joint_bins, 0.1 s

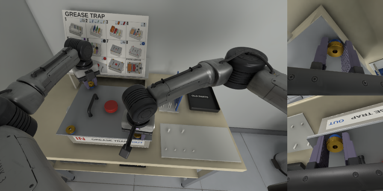R joints 87 -11 -97 96 86 -84 -56, 334 184 177, 0 0 -100, 29 96 0, 28. L joints 75 47 -74 75 79 -92 57, 614 371 178, 0 0 -100, 50 -86 0, 27. Torso joints 374. Base. Camera 129 223 615, 65 -15 -75, -17 -98 6

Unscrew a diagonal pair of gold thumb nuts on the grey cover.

129 128 128 128 129 129 84 1 130 128 125 127 130 129 173 0 128 128 128 128
